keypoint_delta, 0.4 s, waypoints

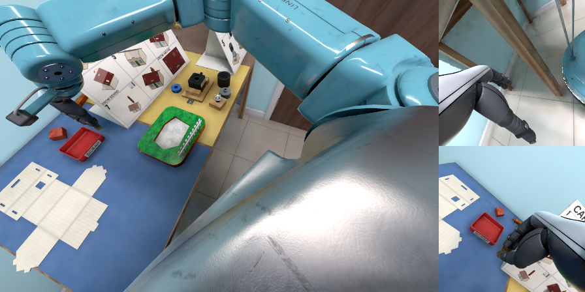R -339 318 243, 1 100 0, -90 1 44, 10, tips 15 32 124, 22 54 125, 5 60 125. L -247 728 -308, 0 100 -1, 41 0 -91, 96, tips 15 12 123, 21 -106 124, 4 -106 125. Base. Camera 1236, 0 89 47, 100 0 0

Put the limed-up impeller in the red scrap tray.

R406530492490501507506500492t502513496i499491496m500496498 L500500500501501500501500500t500500500 B500500500
